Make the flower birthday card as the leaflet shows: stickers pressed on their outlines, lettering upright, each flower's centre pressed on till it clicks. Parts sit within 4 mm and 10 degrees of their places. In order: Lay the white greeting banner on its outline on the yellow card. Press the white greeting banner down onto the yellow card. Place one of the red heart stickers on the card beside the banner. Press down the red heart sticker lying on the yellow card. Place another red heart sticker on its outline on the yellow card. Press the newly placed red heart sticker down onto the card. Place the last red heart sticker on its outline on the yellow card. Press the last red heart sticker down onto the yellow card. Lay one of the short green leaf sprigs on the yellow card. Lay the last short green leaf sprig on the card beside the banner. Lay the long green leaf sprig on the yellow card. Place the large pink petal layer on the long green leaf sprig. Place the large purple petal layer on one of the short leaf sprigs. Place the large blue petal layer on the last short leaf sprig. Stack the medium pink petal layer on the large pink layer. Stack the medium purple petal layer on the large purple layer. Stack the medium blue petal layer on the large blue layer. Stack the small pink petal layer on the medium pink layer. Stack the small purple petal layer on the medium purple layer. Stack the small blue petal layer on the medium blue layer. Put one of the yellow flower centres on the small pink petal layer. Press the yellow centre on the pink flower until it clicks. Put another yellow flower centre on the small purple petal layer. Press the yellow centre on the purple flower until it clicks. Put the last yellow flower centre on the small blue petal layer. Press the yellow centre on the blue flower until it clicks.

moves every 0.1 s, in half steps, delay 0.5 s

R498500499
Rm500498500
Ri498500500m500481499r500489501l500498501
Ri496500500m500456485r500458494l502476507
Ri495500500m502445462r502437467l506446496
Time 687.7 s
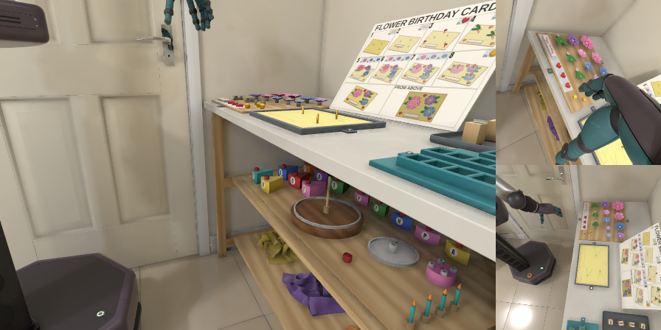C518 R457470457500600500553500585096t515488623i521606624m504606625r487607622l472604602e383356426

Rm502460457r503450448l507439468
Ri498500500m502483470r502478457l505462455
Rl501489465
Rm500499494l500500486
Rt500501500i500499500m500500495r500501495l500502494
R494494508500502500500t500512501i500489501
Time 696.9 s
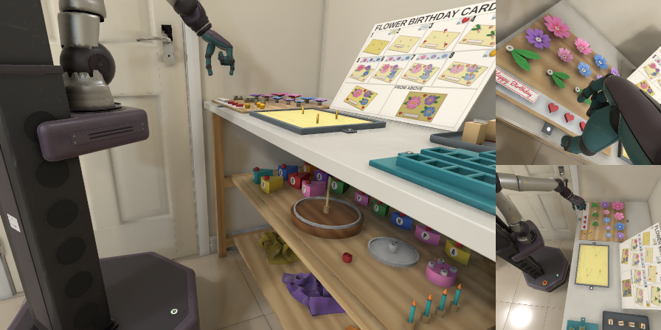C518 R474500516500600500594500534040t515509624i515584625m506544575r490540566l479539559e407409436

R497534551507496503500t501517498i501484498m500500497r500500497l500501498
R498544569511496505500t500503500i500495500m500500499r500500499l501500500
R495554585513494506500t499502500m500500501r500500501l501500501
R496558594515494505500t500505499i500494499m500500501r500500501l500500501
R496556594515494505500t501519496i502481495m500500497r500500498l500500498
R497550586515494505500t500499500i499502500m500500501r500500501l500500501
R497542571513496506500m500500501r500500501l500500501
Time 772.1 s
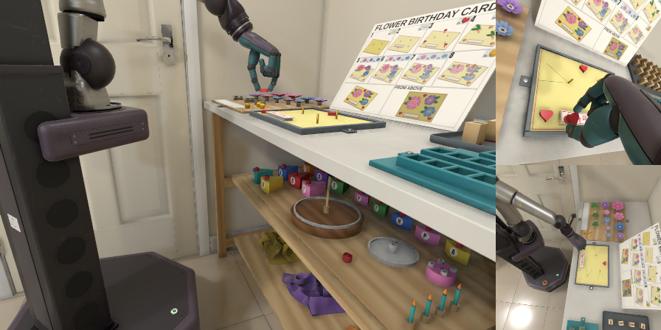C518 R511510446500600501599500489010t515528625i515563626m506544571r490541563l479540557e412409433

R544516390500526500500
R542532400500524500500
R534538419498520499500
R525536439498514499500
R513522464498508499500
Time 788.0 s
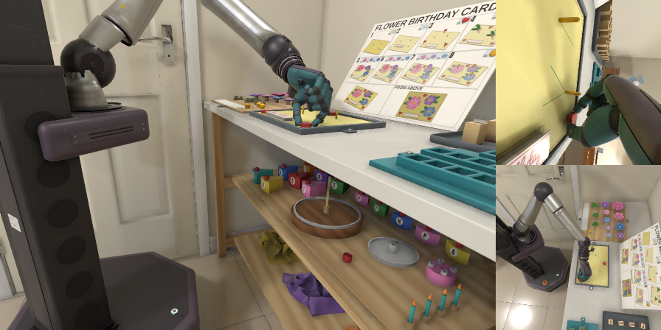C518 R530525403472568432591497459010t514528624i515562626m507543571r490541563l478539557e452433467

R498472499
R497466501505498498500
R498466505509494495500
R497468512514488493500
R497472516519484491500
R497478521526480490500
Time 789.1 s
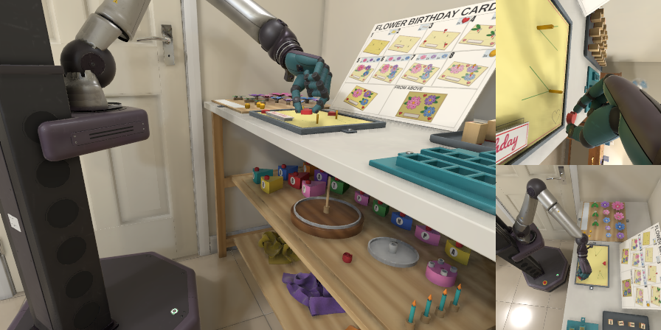C518 R530518405479575437594496465010t515528624i515562625m507543571r490541563l478539557e443424460

R499496522533476495500
R499498522533476495500
R501496522533476495500
R502498521532476497500
R502496521533476499500
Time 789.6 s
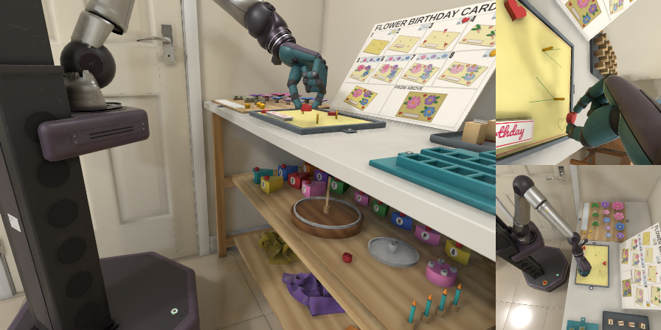C518 R530517411494588454598497482010t515528624i515562625m507543571r490541563l478539557e436417450

R502496521533476499500
R502496521532476501500e492506398
R504498521532476501500e498512396
R503498523533474504500e503520394
R506498522533474504500e505528389
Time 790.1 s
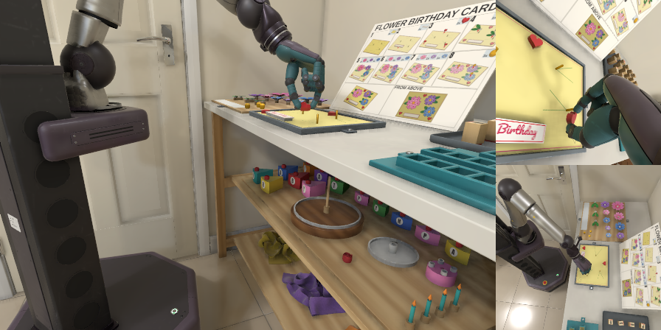C518 R531518417503597476600496498010t515528624i515562625m507543571r490541563l478539557e432413432

R506500522534474506500e511536396
R506506522534476506500e519540408
R506508522534476508500e526542422
R505512524533476510500e532544433
R505512524532474512500e538544444
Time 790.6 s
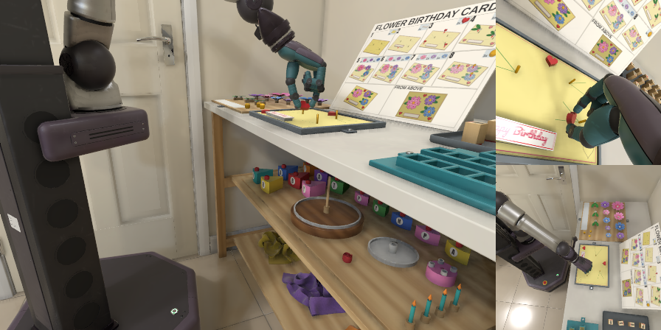C518 R532517422504600500599496515010t515528624i515562625m507543571r490541563l478539557e431416410

R505514524532474512500e542544455
R506512522530476511500e544542469
R506512520526480511500e544538480
R505510518520484509500e538530488
R502508514516488509500e531524494
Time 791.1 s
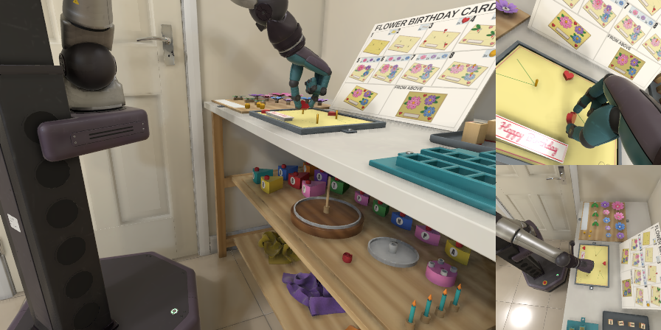C518 R533519428496597524595496532010t515528624i515562625m507543571r490541563l478539557e437425394

R500504511511492505500e521514498
Re511508500
R499500502
hold
hold
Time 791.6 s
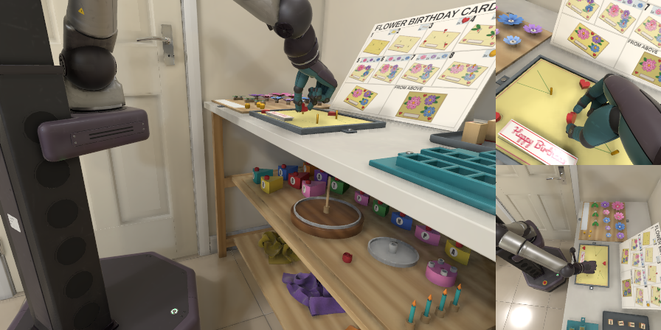C518 R534521433483590541589496546010t515528624i515562625m507543571r490541563l478539557e445432389

hold
hold
R497498501
R498498504
hold
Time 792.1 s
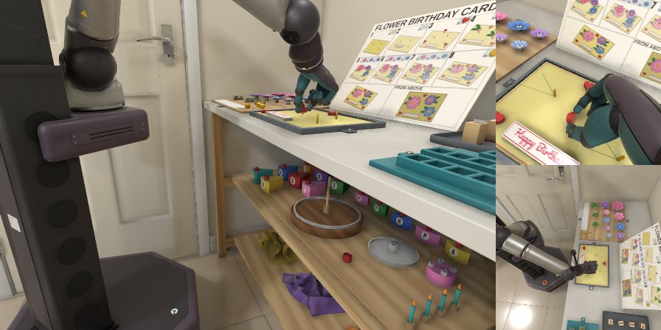C518 R534522434481588543588496548010t515528624i515562625m507543571r490541563l478539557e447433389

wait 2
R498504499503500503500
R498510499508500506500e512512497
R499512497510500507500e516512498
R500512500e515510500
R500508500504500502500e511506500
R497506501
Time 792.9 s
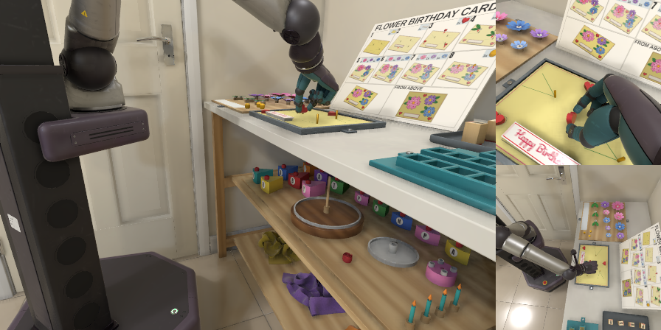C518 R534522434480588544588496548010t515528624i515562625m507543571r490541563l478539557e447433389

hold
hold
hold
Ri501498500
Rt500501500i500499500
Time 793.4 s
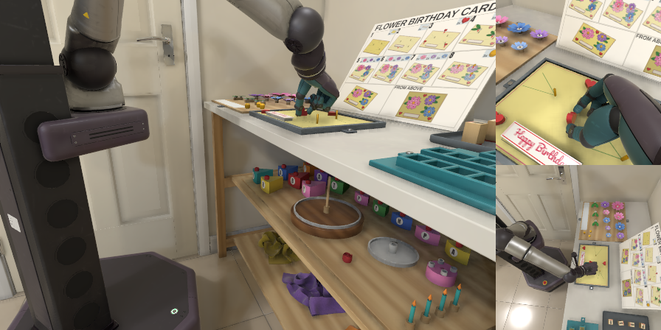C518 R534524434478585548588496548010t515528624i515562625m507543571r490541563l478539557e449435389

Rt500499500i500501500
Rt500496500i499503500
Rt500495500i500505500
Ri500506500
Rt500499500m500500502r500500502l500500501
Rl500500502
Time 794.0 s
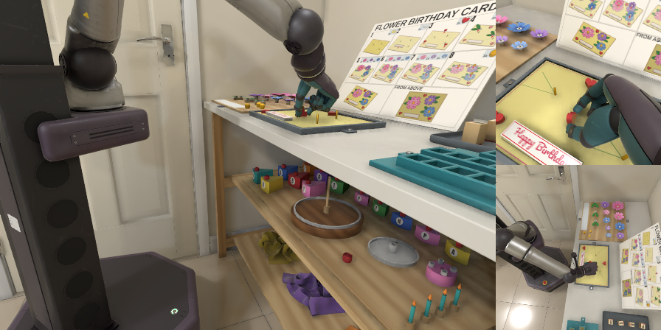C518 R534524434478585548588496548010t515528625i515563626m507543571r490541563l478539557e449435389

Rt500501500m500500502r500500502
Rm500500502r500500502
Rl501500501
hold
hold
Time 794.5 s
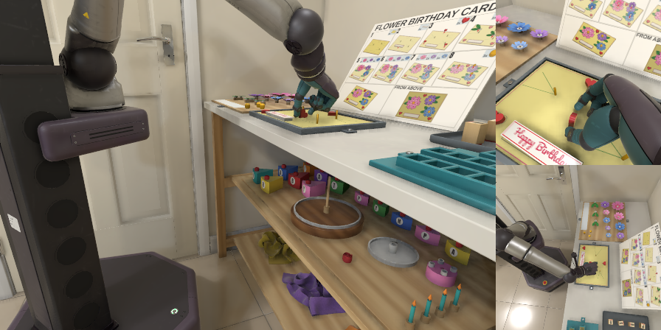C518 R534524434478585548588496548018t515523625i515569626m507543572r490541564l478539558e449435389

R497498503496500498500
R496496505490500493500r500499500
R492496508483500490500
R491494511476500485500
R488494512469500482500
R487492514465500480500
R488492517463500479500
R488492517464500478500
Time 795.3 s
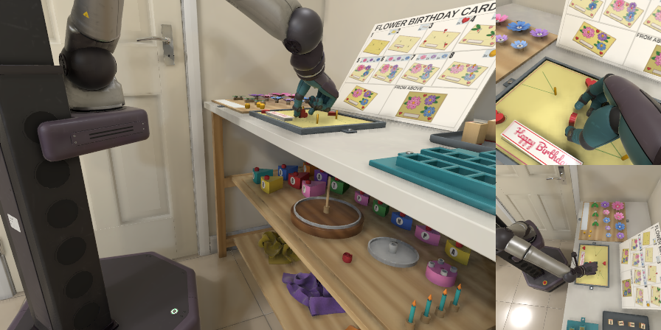C518 R534524435479587545588496548017t515524625i515570626m507543574r490540566l479539559e448433391

R488494517466500478500
R489494515469500482500
R493496512474500484500
R495496511481500489500
R503498512488500493500
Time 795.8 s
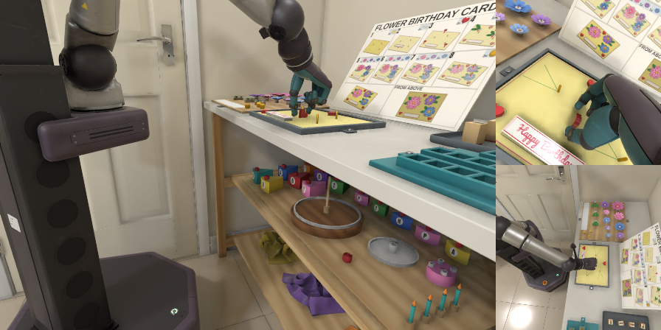C518 R532524437491597523587496549017t515524625i515570626m507543574r490540566l479539559e442424400

R512498512
R519500513
R522500510
R518500504
R512498497
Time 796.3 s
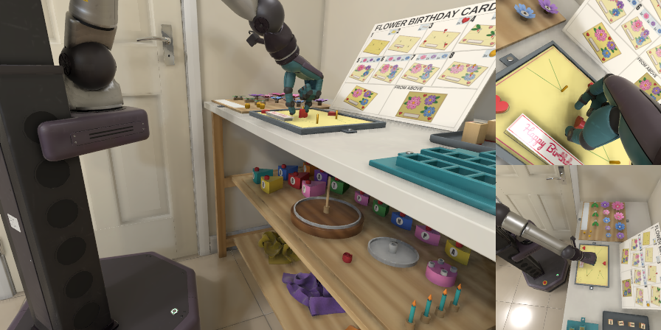C518 R531523439503600504587496550017t515524625i515570626m507543574r490540566l479539559e438419409

R506498492
R505498489
R505498489
R504498491
R502492495
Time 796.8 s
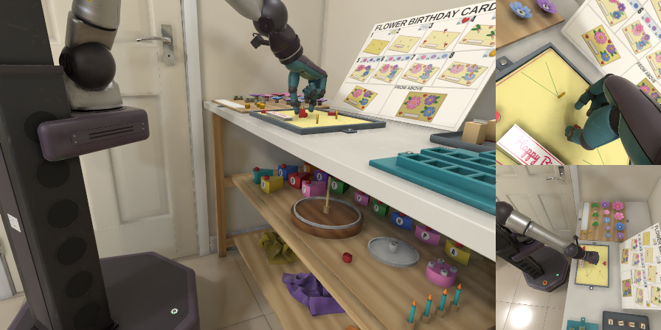C518 R535523441504600502587496550017t515524625i515570626m507543574r490540566l479539559e441420411

R500486496
R499478497
R497478497500498500500
R494484489500494500500
R491492476500490500500
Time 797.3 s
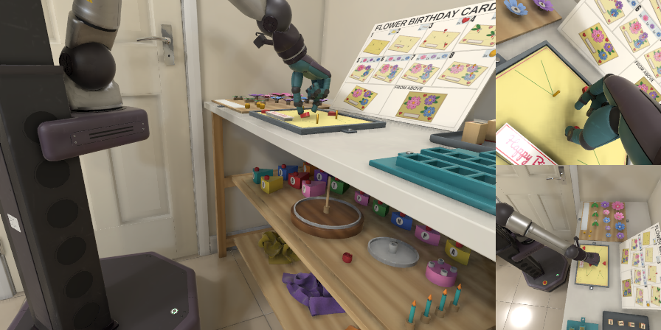C518 R537523439504600502587495550017t515524625i515570626m507543574r490540566l479539559e442421410

R486496468500486500500
R487498466500486500500
R489500475500490500500
hold
hold
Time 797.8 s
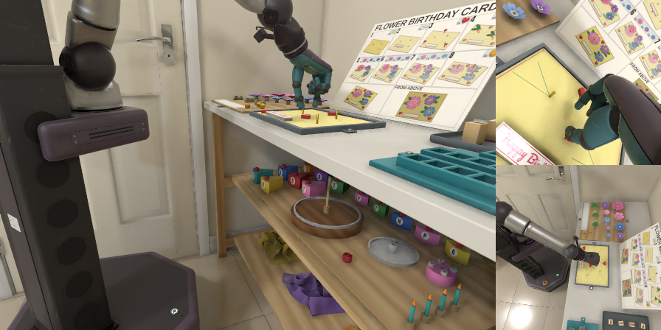C518 R536520437504600502586496552017t515524625i515570626m507543574r490540566l479539559e440420409

hold
hold
R499504502500498500500
R499512502
R499520502
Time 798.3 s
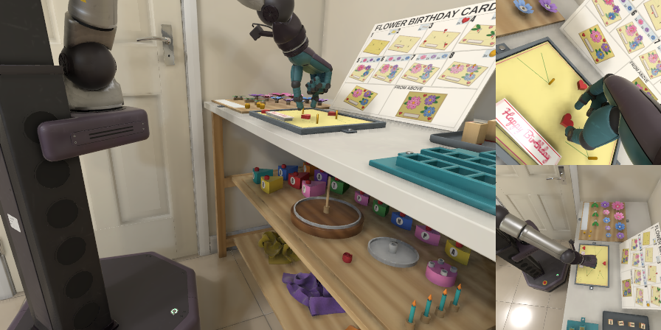C518 R534519432504600502582496558017t515524625i515570626m507543574r490540566l479539559e439421405

R498524499
R498522499
R498516499
R499510502
hold
hold
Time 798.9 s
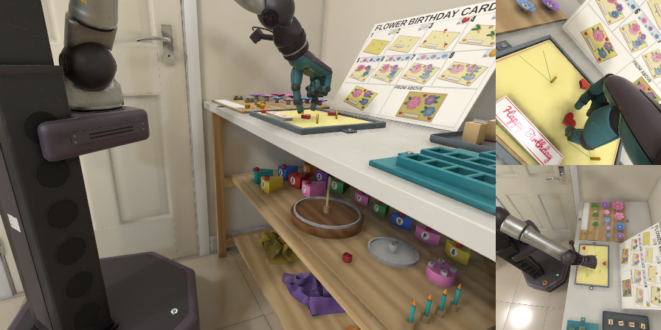C518 R535522432504600502581496559017t515524625i515570626m507543574r490540566l479539559e440422403

hold
Rt501506500i500494500
hold
Rt500506500i500494500
Rt500505500i500493500
Rt500502499i500497499
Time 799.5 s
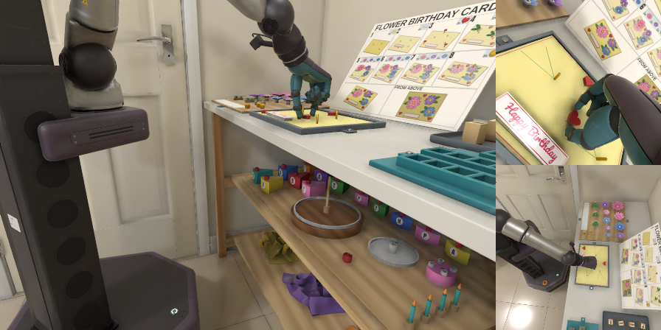C518 R535525432504600502581496558018t515524625i515570626m507543574r490540566l479539559e441423403

Rt500503499i500496499m499500498r500501499l500500499
Rr500501498l500500498
Rm500500497r500500497
Rr500500498l500500498
hold
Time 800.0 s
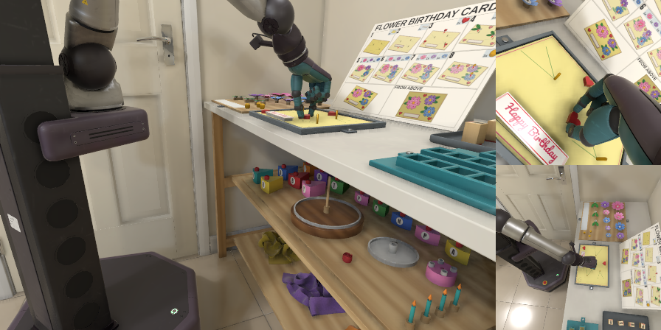C518 R535525432504600502581496558010t515528625i515563626m507543574r490540566l479539559e441423403

hold
R498496499
R498490499
R498478499
R498466499500498500500
R498456490500494500500
R494454478500488500500
R491464461502480501500e487500485
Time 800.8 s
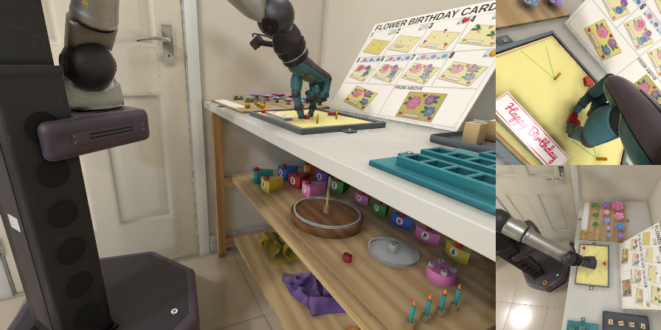C518 R534524432504600502581496558010t515528625i515563626m507543571r490540563l478539557e441423403

R488478447500472500500e495506481
R486492437500464500500e506512481
R485498430500460500500e514514482
R484500427502458501500e522518486
R484500427502458501500e527518488
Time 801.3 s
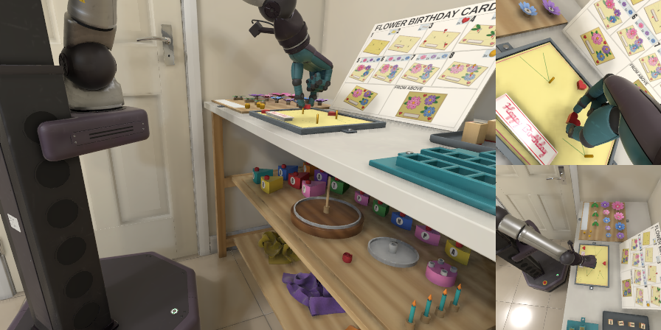C518 R534516429504600503577496563010t515528625i515563626m507543571r490540563l478539557e437421403

R485508430500460500500e532522488
R486516437500464500500e532524486
R488526449500470500500
R490528463500478500500
R493522477
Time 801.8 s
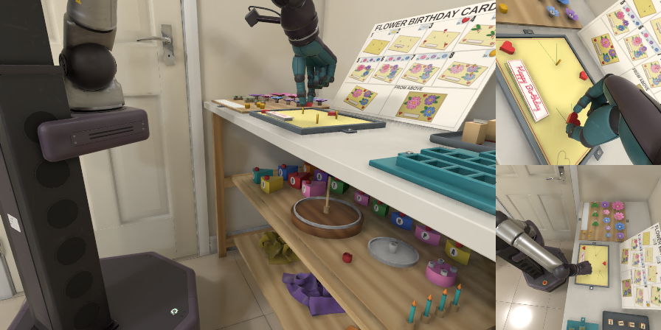C518 R531516414503600504556495583010t515528625i515563626m507543571r490540563l478539557e440424399

R496510489499494502500
hold
hold
hold
R498504499
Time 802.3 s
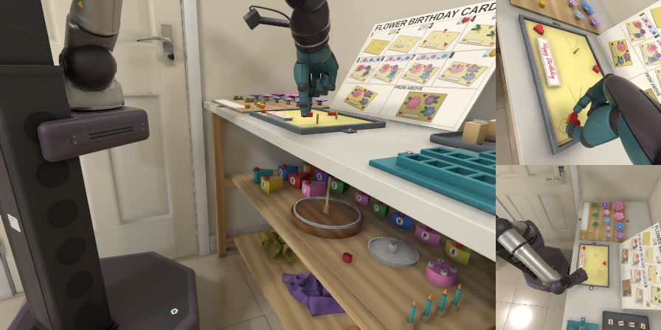C518 R529520404502600505538495592010t515528625i515563626m507543571r490540563l478539557e446429395

R498510499
R498516499
R499518502
R499516502
R499510502
R497504501
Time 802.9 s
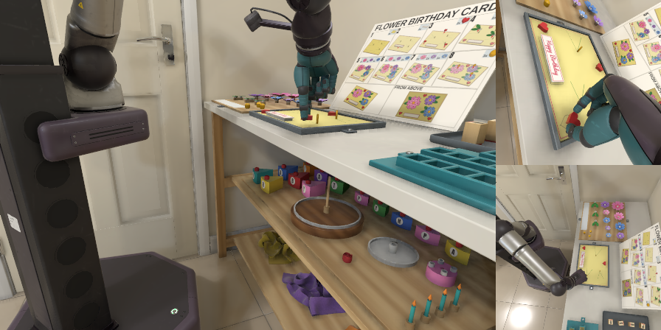C518 R528521403501600504537496593010t515528625i515563626m507543571r490540563l478539557e446429395

R497502501
hold
hold
hold
Rt501506498i501495498m500500498r500501498l500500499
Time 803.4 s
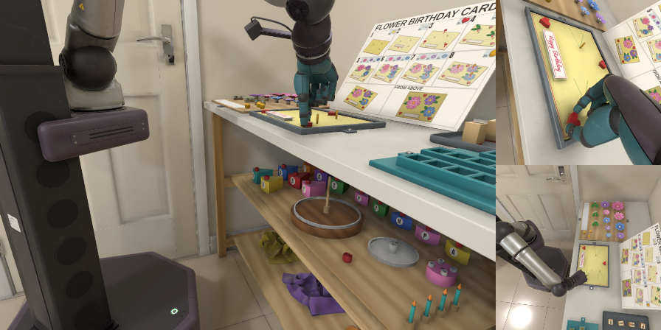C518 R528524403501600504537496593010t515528625i515563626m507543571r490540563l478539557e447431394

Rm500500497l500501498
R497500501t500508498i501493498m500500497r500500497
R497502501m500500497r500500498l501501498
Rt500507499
R499504502
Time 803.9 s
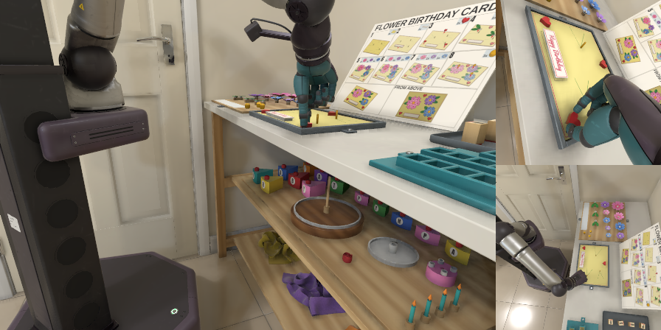C518 R528525403501600504537496593010t515528625i515563626m507543571r490541563l478539557e447431394

hold
hold
hold
R498502499
R498500499
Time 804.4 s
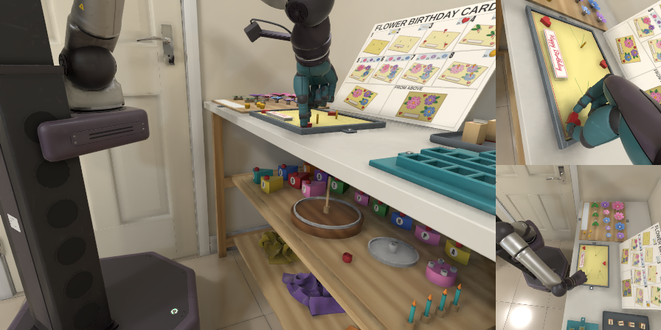C518 R528525403501600504537496593009t515529624i515563626m507544567r490541560l479541554e447431394

R498496499501502498500
R499492502
hold
R499494502
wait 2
R497502501
R497504501
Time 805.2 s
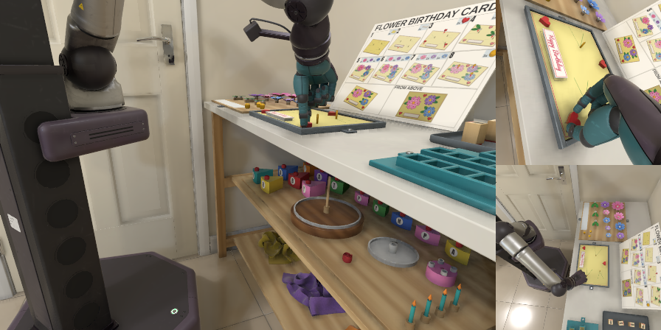C518 R528524403502600504538495592009t515529624i515563626m507544567r490541560l479541554e447430394

hold
hold
hold
Rt501505499i501495499r500501499
Rt500502500i500498500r500500499
Rt500499500i500501500r500499500
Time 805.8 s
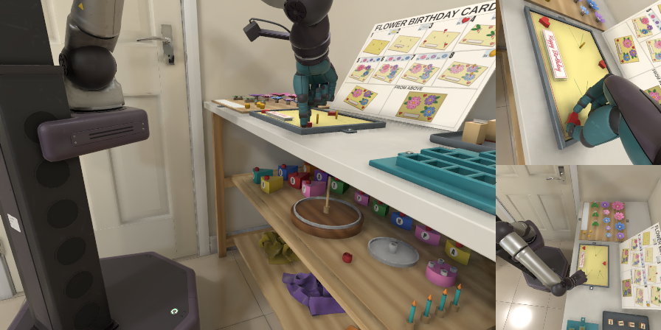C518 R528525403502600505538495592009t515529624i515563626m507544567r490541560l479541554e447430394

Rt500497500i500503500r500500501
Rt500495500i500505500
Rt500495500i500506500m500500502r500500502l500499502
Rt500498500m500500505l500499504
Ri500501500r499500502l500499504
Rm500500505r499500502l500499503
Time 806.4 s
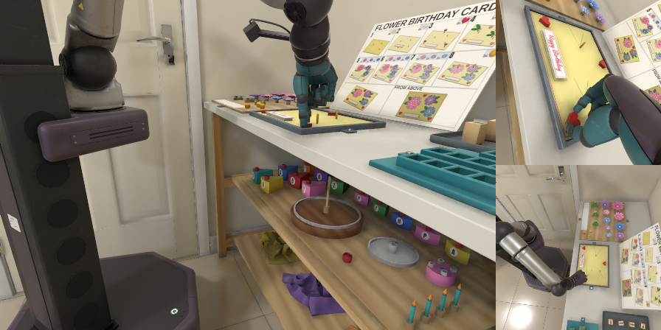C518 R528525403502600504538495592012t515527625i515564626m507544567r491541560l479541554e447430394

R499492502495500502500m500500502r500500502l500500502
R499486502490500502500m499500502r500500502
R498482495492500503500r500500502
R493486486
R490490474m500500501
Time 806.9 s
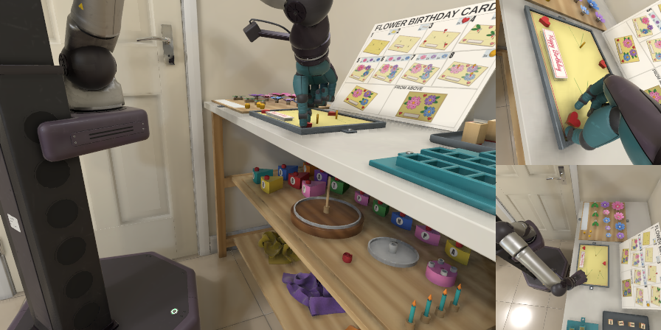C518 R528525403502600504538495592018t515524625i515570626m507543572r490541563l479539558e447430394

R486494468r500499501
R487500470
R491506481
R495510491
R498510499
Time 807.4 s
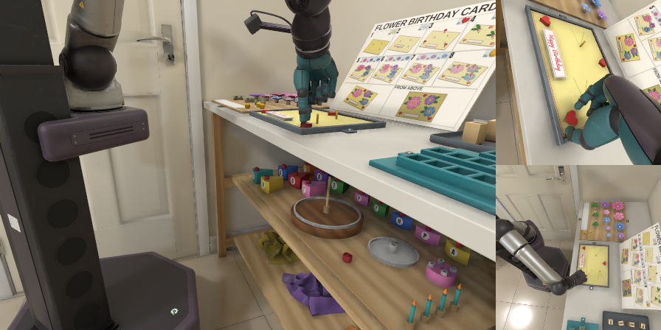C518 R528522401500600500538500593017t515524625i515569626m506543574r490541565l478539559e446429396

hold
hold
Ri499500500
Ri499500499
Ri499501499
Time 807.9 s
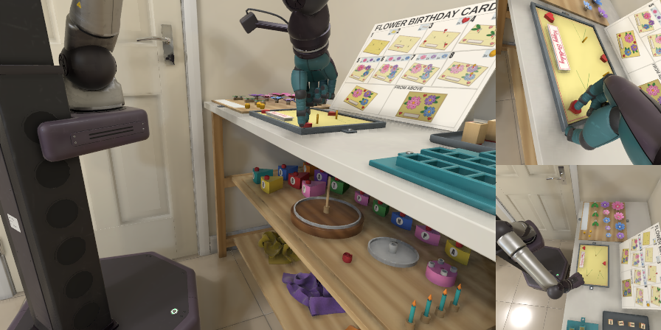C518 R526523397500600501538499593017t515524625i515569626m506543574r490540566l478539559e446429394

R498506499
hold
hold
R498498499i500500501
R498490499
hold
R499492502
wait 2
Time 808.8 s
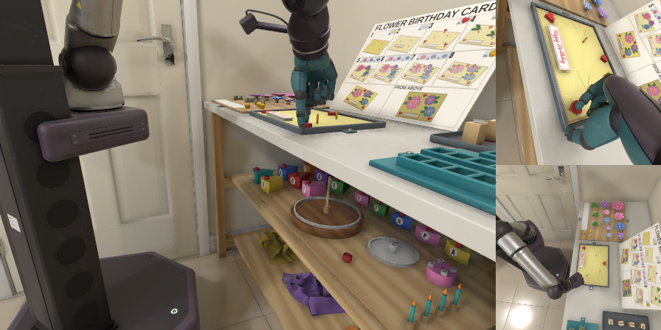C518 R526523397500600501538499593018t515524625i515570625m506543574r490540566l478539559e446430394

hold
R498498510
R497498521
R498498534500498500500
R500498544
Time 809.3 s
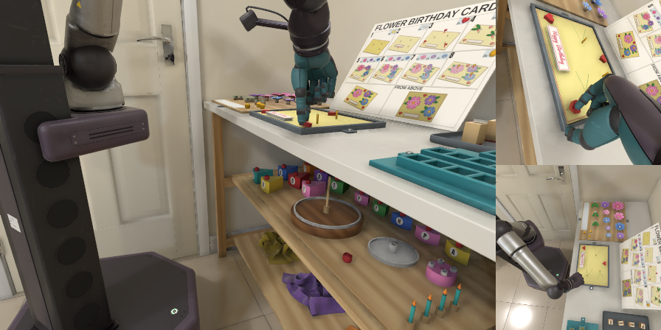C518 R526522397500600500538500593018t515524625i515570626m506543574r490540566l478539559e445429394

R504500554
R511500559
R516498562
R518498563
R521498562
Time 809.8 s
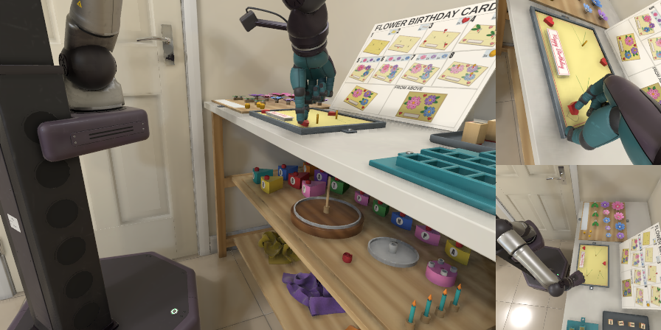C518 R526522402500600500537500593018t515524625i515570626m506543574r490540566l478539559e445428396

R524500561
R526498560
R527498558
R526498560
R526500560
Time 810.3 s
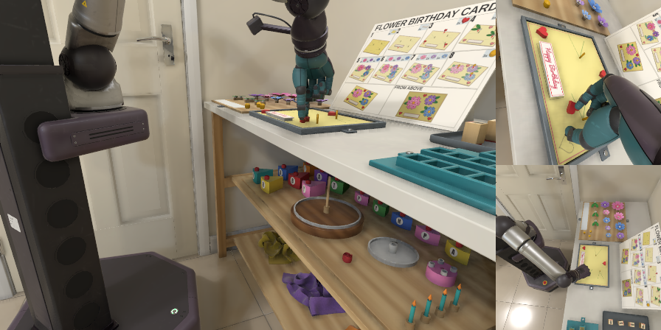C518 R530522414500600500537500593018t515524625i515570626m506543574r490540566l478539559e447427400

R525498561
R522498560
R519498561
R518498563
R516498564
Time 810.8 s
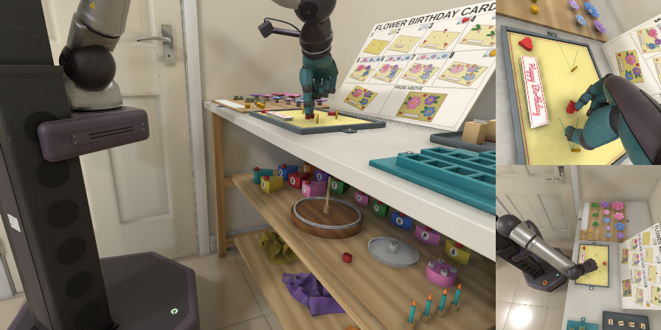C518 R536522427500600500537500593018t515524625i515570626m506543574r490540566l478539559e452429405

R511498564
R509498565
R507498564
R504498565
R502498564
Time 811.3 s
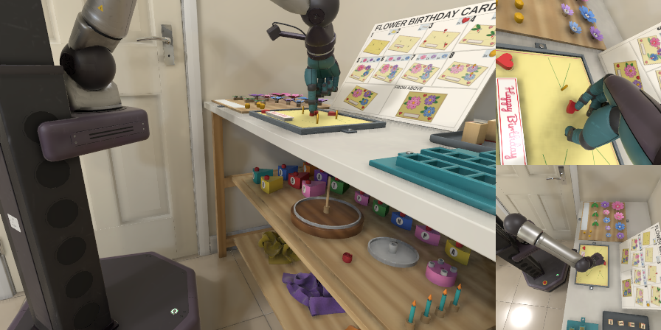C518 R541522440500600500537500593018t515524625i515570626m506543574r490540566l478539559e456430410

R498498560
R498498554
R496498544
R496498533
R496498520
